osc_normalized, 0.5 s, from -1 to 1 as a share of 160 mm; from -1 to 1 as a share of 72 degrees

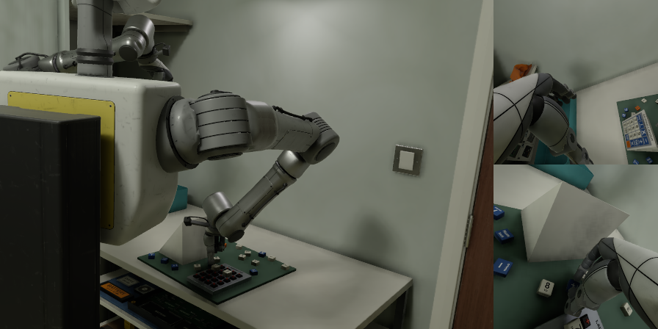R 582 -34 27, 0 0 -100, 94 35 0, 4, tips 17 36 122, 18 66 123, 7 47 76, -11 43 68. L 591 160 493, 0 0 -100, -100 0 0, 104, tips 9 10 133, 25 -112 135, 6 -113 135, -11 -113 131. Base. Camera -667 -537 621, 93 30 -20, 32 -94 7

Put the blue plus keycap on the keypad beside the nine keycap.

[0.010, -0.102, 0.181, 0.003, -0.003, 0.568, 1.00, 0.001, 0.008, -0.001, 0.004, -0.008, -0.001, 0.000, 0.004, -0.025, 0.000, 0.007, -0.024, 0.000, -0.002, 0.000, 0.000, 0.000, 0.000, -1.00, 0.000, 0.000, 0.000, 0.000, 0.000, 0.000, 0.000, 0.000, 0.000, 0.000, 0.000, 0.000, 0.000, 0.000, 0.000]
